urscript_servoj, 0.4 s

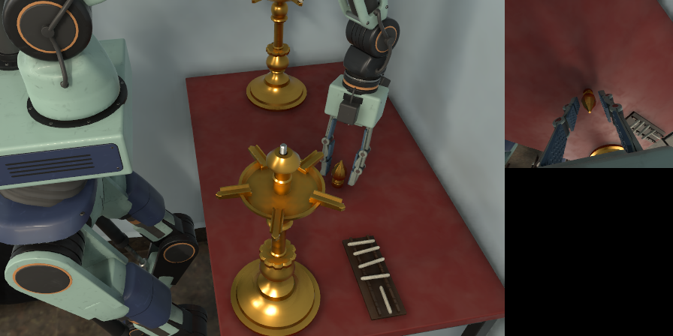R joints -4 52 2 102 -17 34 -31, 480 1 764, -12 -16 -98, 78 -62 0, 46. Torso joints 374. Base. Camera 193 -650 1466, 12 69 -71, 99 -17 0
servoj([-0.0711, 0.9151, 0.0269, 1.7888, -0.3020, 0.5955, -0.5476])
rq_move(170)
set_torso([0.374])
set_base([0.000, 0.000, 0.0000])

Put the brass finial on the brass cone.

servoj([0.0860, 0.8569, 0.1146, 1.9166, -0.2777, 0.3982, -0.6550])
